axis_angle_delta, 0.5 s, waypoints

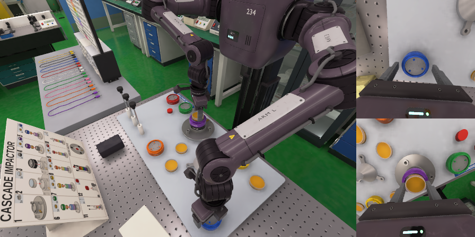R 363 22 116, 1 0 -100, -43 -90 0, 54. L 581 350 48, 0 0 -100, -100 -4 0, 89. Base. Camera 728 465 652, -36 -62 -70, -82 56 -7

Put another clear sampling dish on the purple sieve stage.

right position: 0.1 0.1 -0.7; rotation: 1.00 -0.02 0.09 0.2; gripper: 6.7
left position: 0.0 0.0 -1.8; rotation: -0.53 -0.85 0.00 0.5; gripper: 4.9
base: 0.0 0.0 0.0
